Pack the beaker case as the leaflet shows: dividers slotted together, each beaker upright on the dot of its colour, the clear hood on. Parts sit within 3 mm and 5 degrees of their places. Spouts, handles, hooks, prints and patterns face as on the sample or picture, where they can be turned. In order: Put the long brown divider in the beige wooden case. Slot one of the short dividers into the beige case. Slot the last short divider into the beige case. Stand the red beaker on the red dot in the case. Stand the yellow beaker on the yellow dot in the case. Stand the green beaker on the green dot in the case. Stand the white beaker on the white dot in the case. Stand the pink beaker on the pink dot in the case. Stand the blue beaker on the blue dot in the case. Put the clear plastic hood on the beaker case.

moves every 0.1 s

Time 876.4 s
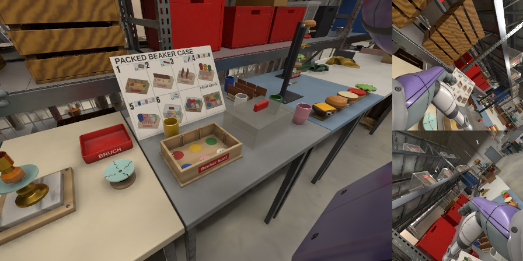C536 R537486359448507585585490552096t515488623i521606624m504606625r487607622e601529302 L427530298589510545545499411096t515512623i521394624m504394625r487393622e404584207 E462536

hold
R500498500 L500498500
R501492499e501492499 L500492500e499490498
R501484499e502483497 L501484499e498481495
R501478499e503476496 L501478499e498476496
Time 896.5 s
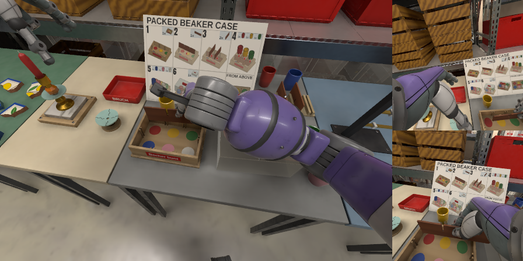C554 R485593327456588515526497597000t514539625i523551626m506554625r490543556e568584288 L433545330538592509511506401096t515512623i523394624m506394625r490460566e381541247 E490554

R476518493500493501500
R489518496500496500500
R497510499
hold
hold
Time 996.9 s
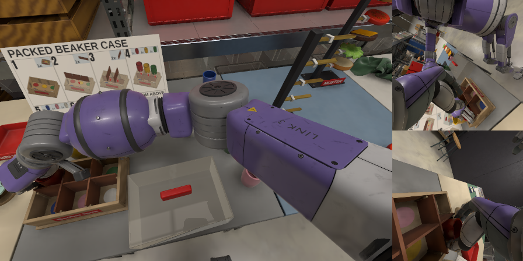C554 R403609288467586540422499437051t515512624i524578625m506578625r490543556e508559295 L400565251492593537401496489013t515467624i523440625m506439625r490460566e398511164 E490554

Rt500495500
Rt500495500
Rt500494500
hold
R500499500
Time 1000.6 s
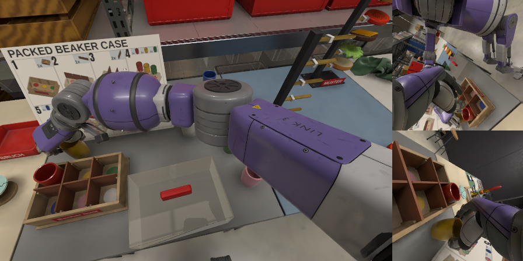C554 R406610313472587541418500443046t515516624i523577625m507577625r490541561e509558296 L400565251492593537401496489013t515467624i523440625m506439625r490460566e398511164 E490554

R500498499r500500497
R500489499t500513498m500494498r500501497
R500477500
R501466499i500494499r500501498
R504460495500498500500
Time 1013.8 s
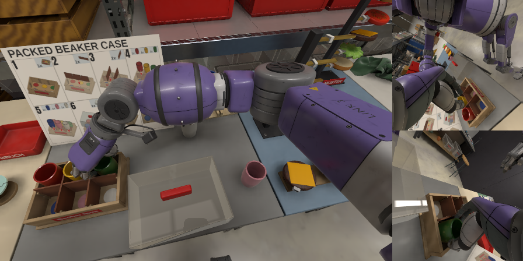C554 R436608296473593525434501425050t515513624i524578625m506578625r490543556e536557306 L400565251492593537401496489013t515467624i523440625m506439625r490460566e398511164 E490554

Rt500498500i500503500m500503500
Rt500497500i500504500m500504500
Rm500504500r500499502
Rt500499500r500498505
Ri500502500
hold
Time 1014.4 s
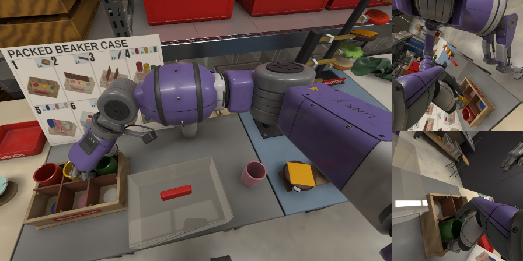C554 R436608296473593525434501425057t515510624i524581625m507582625r490541560e536557306 L400565251492593537401496489013t515467624i523440625m506439625r490460566e398511164 E490554

R500499500i500502500
R500496500
R500488500e500491503
R500480500t500497500i500503500m500503500r500500502e501486504
R503478502499499501500r500499504
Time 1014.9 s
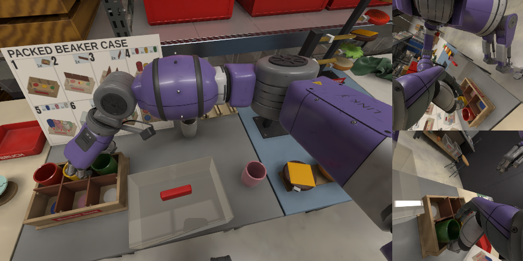C554 R436605296473593525434501425058t515510624i524583625m507582625r490541561e536553307 L400565251492593537401496489013t515467624i523440625m506439625r490460566e398511164 E490554

R507480506499498501500m500503500r500499504
R514478512498496501500r500500503
R519476517498495501500
R517483515497495501500r500500501
R513491511497495501500
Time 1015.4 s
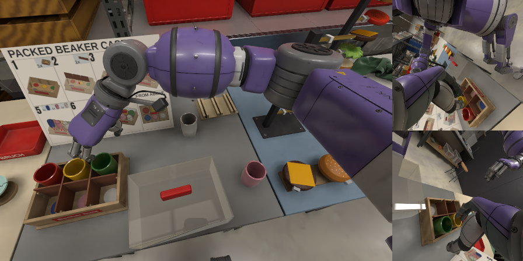C554 R443592302469593519440497420063t515507625i524586625m507586625r490540565e543550309 L400565251492592537401496489013t515467624i523440625m506439625r490460566e398511164 E490554

R507497506
hold
hold
hold
B498502504
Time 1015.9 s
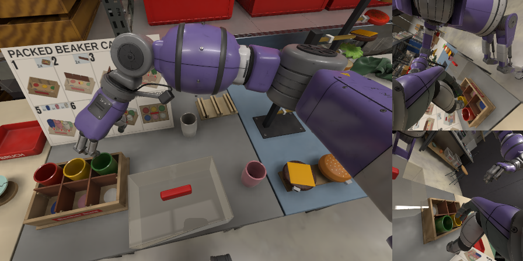C554 R445591304468593517442495419063t515507625i524586625m507586625r490540566e544550309 L400565251492593537401496489013t515467624i523440625m506439625r490460566e398511164 E490554

B494507516
B488515533
B481522549
B476526560
B474528565
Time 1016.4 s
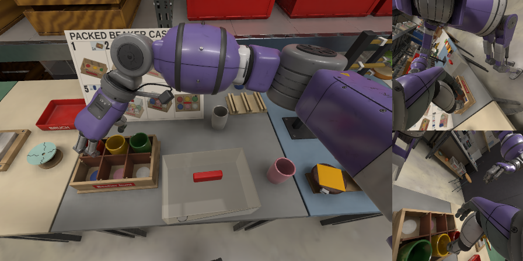C554 R445591304468593517442495419063t515507625i524586625m507586625r490540566e548551309 L400565251492593537401496489013t515467624i523440625m506439625r490460566e399511168 E490554

B474528564
B476526561
B481521549
B487515535
B493508519
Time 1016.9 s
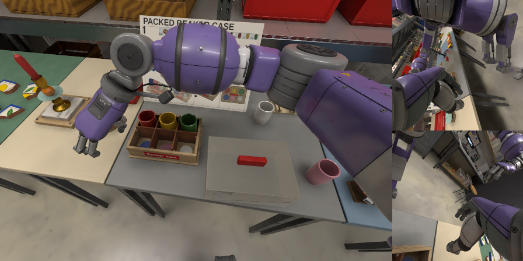C554 R445591304469593518442496419063t515507625i524586625m507586625r490540566e546550309 L400565251492592537401496489013t515467624i523440625m506439625r490460566e398511165 E490554

hold
hold
hold
hold
hold
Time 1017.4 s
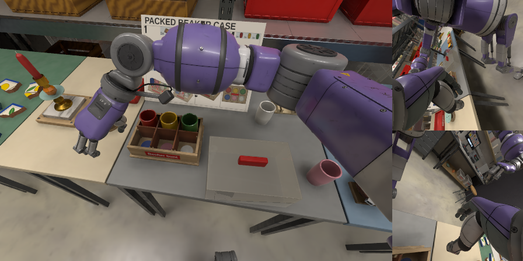C554 R445591304468593517442495419063t515507625i524586625m507586625r490540566e544550309 L400565251492592537401496489013t515467624i523440625m506439625r490460566e398511164 E490554

hold
hold
R510501504500503500500
R521502508500505500500
R533503513501508500500
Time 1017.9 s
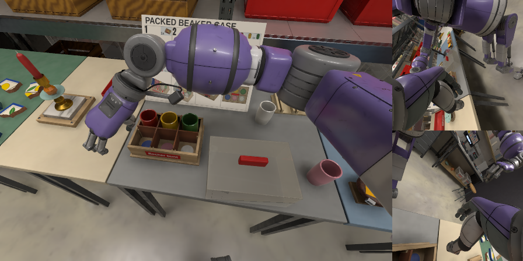C554 R451592306469593519438496422063t515507625i524586625m507586625r490540566e549551309 L400565251492593537401496489013t515467624i523440625m506439625r490460566e398511164 E490554

R542503516501509500500
R547504517500510500500e549499492
R549505519500511500500e549496489
R551505519501510500500
R550504519501510499500
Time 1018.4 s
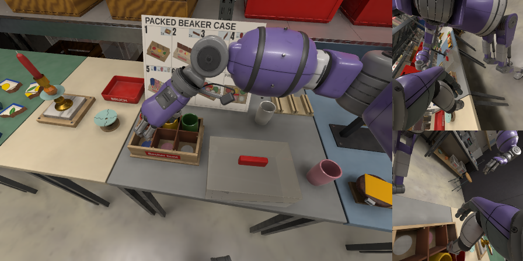C554 R478594316473593527424497435063t515507625i524586625m507586625r490540566e575551303 L400565251492592537401496489013t515467624i523440625m506439625r490460566e398511164 E490554

R549504519500510499500
R549504519500510499500
R548505518500510500500e536494478
R549505519501510500500
R549504519501510499500
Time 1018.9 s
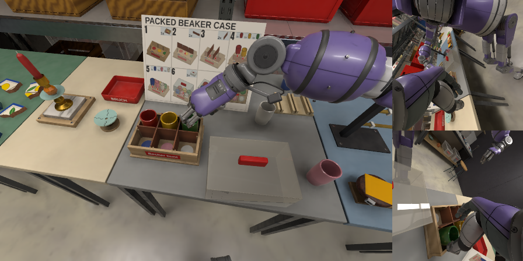C554 R505596327479592532413497451063t515507625i524586625m507586625r490540566e596549291 L400565251492592537401496489013t515467624i523440625m506439625r490460566e398511164 E490554

R549504519501510499500
R549505519500510499500
R550505520500511499500
R550505520501511499500e519491479
R548505519501510500500
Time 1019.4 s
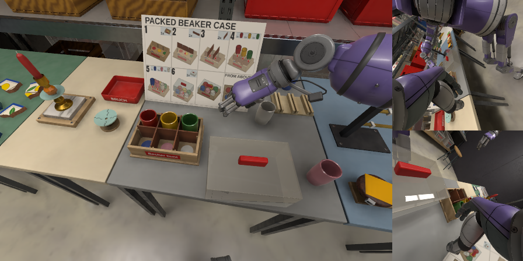C554 R532599338487592536405499469063t515507625i524586625m507586625r490540566e609545279 L400565251492592537401496489013t515467624i523440625m506439625r490460566e398511164 E490554

R548505519501510500500
R548506519500510499500
R546506518500510499500
R542506516501510499500
R531506512501508499500
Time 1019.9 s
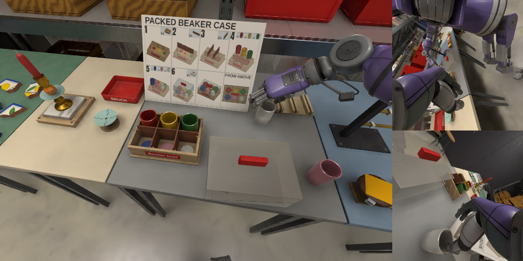C554 R557602347495592539401500487063t515507625i524586625m507586625r490540566e615544271 L400565251492592537401496489013t515467624i523440625m506439625r490460566e398511164 E490554

R520506508500505499500
R509504504500503500500
hold
hold
hold
hold
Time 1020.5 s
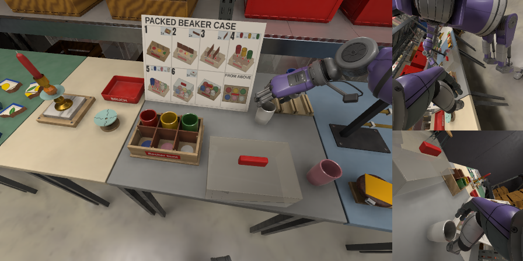C554 R561603349496592539400499491063t515507625i524586625m507586625r490540566e615544270 L400565251492593537401496489013t515467624i523440625m506439625r490460566e398511164 E490554

R500506500500499499500
R500512500
R500515500
R500513500t500502500i500497500m500497500
R499509500t500505500i500494500m500495500
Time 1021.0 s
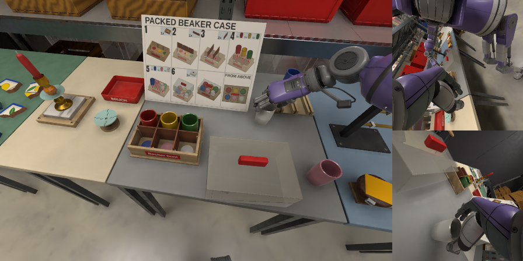C554 R561609349497592539400500490061t515508625i524584625m507584625r490540566e614546270 L400565251492593537401496489013t515467624i523440625m506439625r490460566e398511164 E490554

R500506500m500495500
Rt500504500i500495500m500495500e500497501
Rt500504500i500495500m500495500
Rt500504500i500495500m500495500
Rt500504500i500495500m500495500
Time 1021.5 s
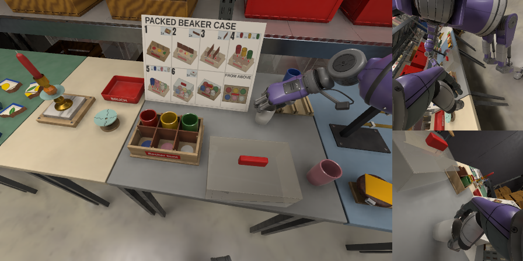C554 R561610349496592539400500490048t515513625i524576625m506577626r490540566e614545271 L400565251492593537401496489013t515467624i523440625m506439625r490460566e398511164 E490554

Rt500501500i499500500m500499500
Rt501507499i499499500m500498499r500500499
Rt501512499i499496500m500496499r500500497
Rt501512498i500494499m500494498
Rt501513498i500492499m500492498r500500497
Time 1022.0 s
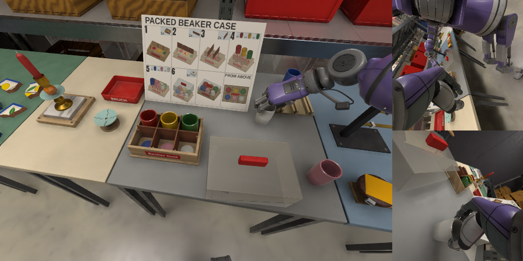C554 R561610349497592539400500490046t515515624i524576625m507577625r490540563e614545271 L400565251492593537401496489013t515467624i523440625m506439625r490460566e398511164 E490554

Rr500500497
R499499500
R497494499r500500497
R493488497500499500500
R483485492500497500500t500513499r500501497
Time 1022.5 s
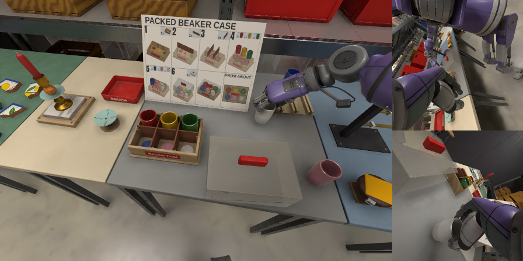C554 R558607348496592539401500489046t515515624i524575625m507577625r490540559e615545271 L400565251492593537401496489013t515467624i523440625m506439625r490460566e398511164 E490554

R471484486500495500500
R462482482500494500500
R457480479500494500500r500501499
R455479478500493500500
R454479478500493500500e493498512
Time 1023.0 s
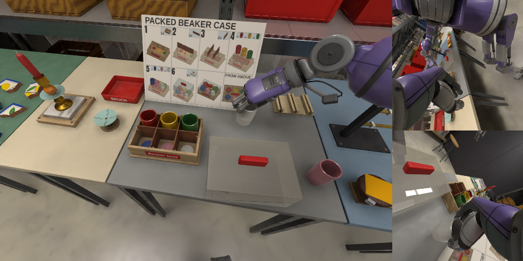C554 R536597337492592539403501478046t515515625i524575625m507576625r490542556e613544273 L400565251492593537401496489013t515467624i523440625m506439625r490460566e398511164 E490554

R454479478500494501500i499494499r500501499e490496516
R454481478500494501500
R454482477500493500500
R454483478499493500500
R454485478499494501500
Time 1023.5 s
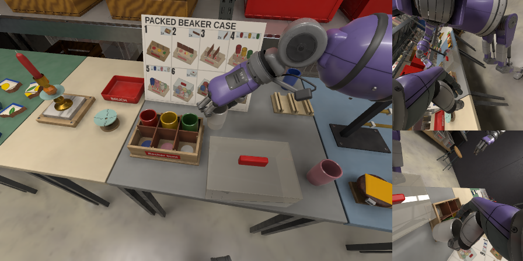C554 R511587325488592537406501466046t515515625i524575625m507576625r490543556e606543284 L400565251492593537401495489013t515467624i523440625m506439625r490460566e398511164 E490554

R453488477500493501500
R456496479500493500500e472501525
R460504481500493500500e473503522
R474511488500495501500
R489515494500497501500
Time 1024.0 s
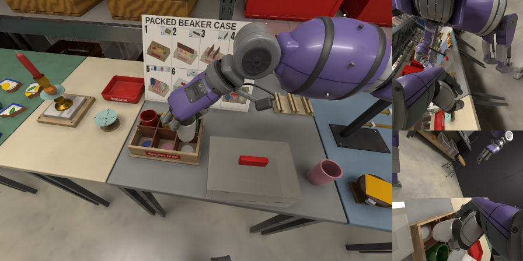C554 R492588316483592535410500456046t515515625i524575625m507576625r490543556e592545295 L400565251492593537401496489013t515467624i523440625m506439625r490460566e398511164 E490554

R497510498
hold
hold
R500500500
hold
hold
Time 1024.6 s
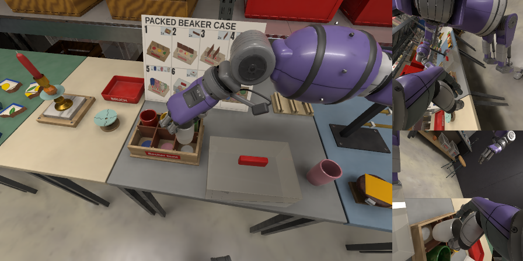C554 R491590315483592535410500456046t515515625i524575625m507576625r490543556e591547295 L400565251492593537401496489013t515467624i523440625m506439625r490460566e398511164 E490554

hold
hold
hold
R501499500
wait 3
R500508501500500498500
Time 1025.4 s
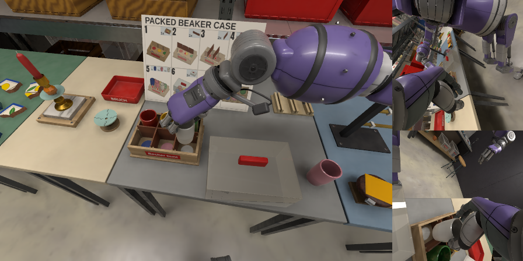C554 R491590315483592535410500456046t515515625i524575625m507576625r490543556e592547295 L400565251492593537401496489013t515467624i523440625m506439625r490460566e398511164 E490554

R500516501499500497500
R500524500
R500528500
R500527500500500499500
R500524500
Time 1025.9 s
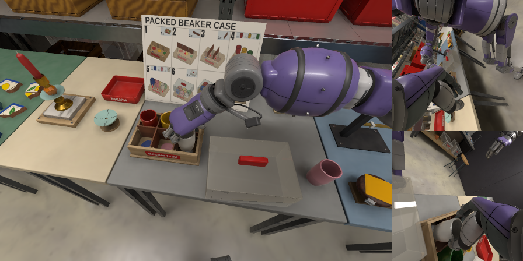C554 R491602316486593534410503456046t515515625i524575625m507576625r490543556e590552295 L400565251492593537401496489013t515467624i523440625m506439625r490460566e398511164 E490554

R500517500
R501511500
R501505500
R500501500
hold
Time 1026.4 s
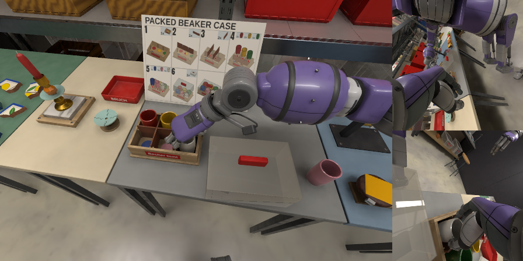C554 R491608316486593534410503456046t515515625i524575625m507576625r490543556e590555294 L400565251492593537401496489013t515467624i523440625m506439625r490460566e398511164 E490554

hold
R499501499t501517497i500492499m499492499
R499502499r500500501
Rt500506500i500497500m500497500r500500501
Rt500499500i499501500m501501500r500500499
R500502500t500498500i499502500m501502499r500500499
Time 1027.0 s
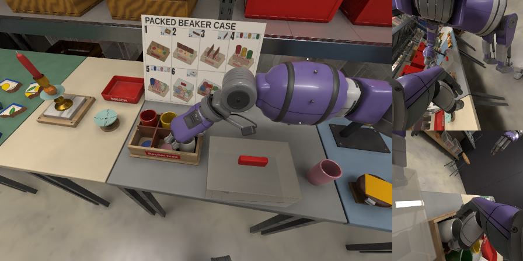C554 R491608315486593534410503456048t514513625i524576626m506577626r490543556e589555295 L400565251492593537401496489013t515467624i523440625m506439625r490460566e398511164 E490554

Rt501498500i500503500m500503500
Rt501498500i500503500m500503500
Rt501496500i500504500m500504500
Rt500497500
Rt500499500i500503500r500498505
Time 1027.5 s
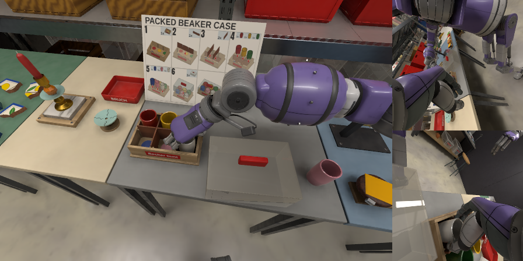C554 R491609315486593534410503456057t515509625i524581626m507582625r490543555e589555294 L400565251492593537401496489013t515467624i523440625m506439625r490460566e398511164 E490554

Rt500501500r500499506
R500499500r500499506
R500498500r500499504
R500496500t500501500i500501500e501495501
R500489500e500491503
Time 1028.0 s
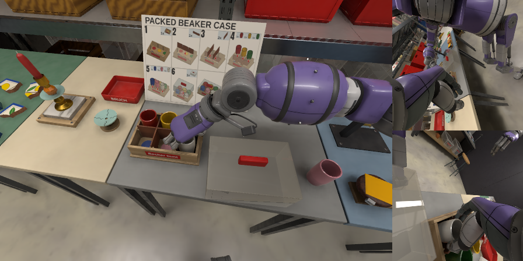C554 R491608315486593534410503456057t515510625i524582626m507582625r490540563e589555295 L400565251492592537401496489013t515467624i523440625m506439625r490460566e398511164 E490554

R501482500t500498500i500504500m500504500r500500502
R505481499500501500500r500500502
R511484497500502500500r500500502
R523489494499504500500
R535493492499507500500
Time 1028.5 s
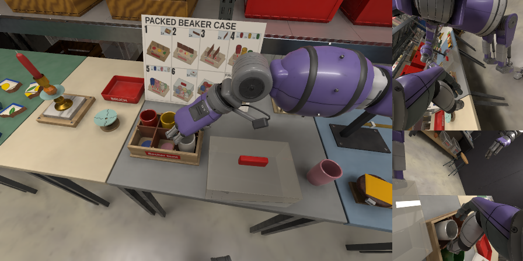C554 R497599314487593535409503459062t515508625i524586626m507586625r490540566e595550292 L400565251492593537401496489013t515467624i523440625m506439625r490460566e398511164 E490554

R544494489499509501500
R549493488500509501500
R550494487500509500500
R551494488499509500500
R550495488499509500500
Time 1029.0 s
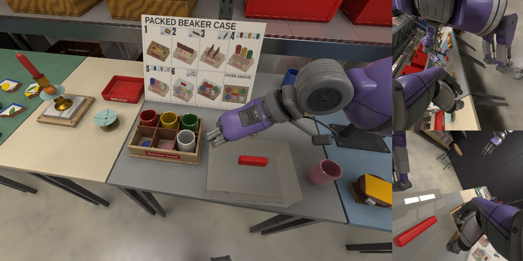C554 R523596308492593536403501475063t515508625i524586626m507586625r490540566e616542269 L400565251492592537401496489013t515467624i523440625m506439625r490460566e398511164 E490554

R551496488499510500500
R551496487499510500500
R550496488499510500500
R551497488499511500500e507478443
R552498488499511500500
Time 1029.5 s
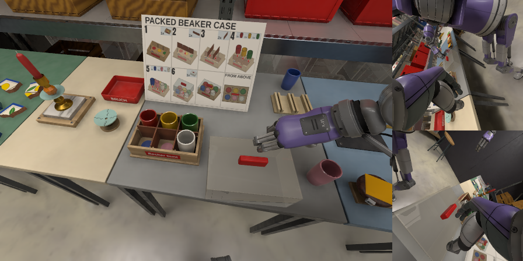C554 R551594301498593536400501494063t515508625i524586626m507586625r490540566e625528238 L400565251492593537401496489013t515467624i523440625m506439625r490460566e398511164 E490554

R550499488499511500500
R551501488499512499500
R551504488500513500500
R549508488499514500500
R542514490499516500500
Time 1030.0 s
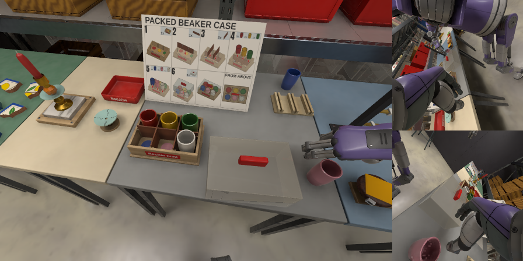C554 R576594295505594535401500515063t515508625i524586626m507586625r490540566e622520213 L400565251492592537401496489013t515467624i523440625m506439625r490460566e398511164 E490554

R531519493499515500500
R518519496500512500500
R507515498500508500500
R502509499
hold
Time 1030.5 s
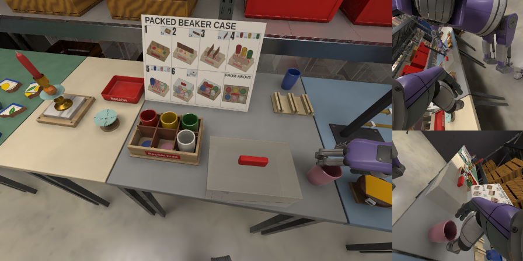C554 R588603292512594532407499536063t515508625i524586626m507586625r490540566e621520209 L400565251492592537401496489013t515467624i523440625m506439625r490460566e398511164 E490554

hold
hold
hold
R499506501
R499511501
R500513501
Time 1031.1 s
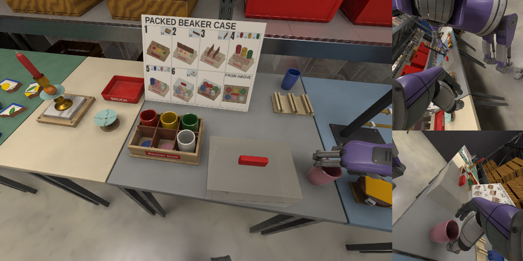C554 R588606292512594532407499535063t515508625i524586626m507586625r490540566e622521211 L400565251492593537401496489013t515467624i523440625m506439625r490460566e398511164 E490554

R500512501500500499500t500502500i500498500m499497500
R500509500t500505500i500496500m499495500
R500506500i500495500m500495500
Rt500504500i500495500m500495500
Rt500504500i500495500m500495500
